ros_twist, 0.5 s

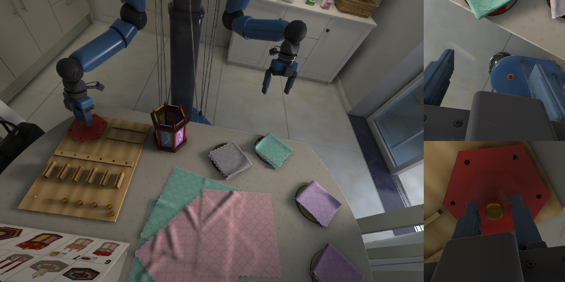R 359 -448 70, 13 -11 -98, -64 -77 0, 40. L 365 340 243, 26 0 -97, 0 -100 0, 94. Base. Camera 965 -120 768, -55 22 -81, 16 98 15

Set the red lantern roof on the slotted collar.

right_twist: {linear: {x: 0.000, y: 0.000, z: 0.000}, angular: {x: 0.00, y: 0.00, z: 0.00}}
right_gripper: {position: 0.000}
left_twist: {linear: {x: 0.000, y: 0.000, z: 0.000}, angular: {x: 0.00, y: 0.00, z: 0.00}}
left_gripper: {position: 0.094}
cmd_vel: {linear: {x: 0.000, y: 0.000}, angular: {z: 0.000}}
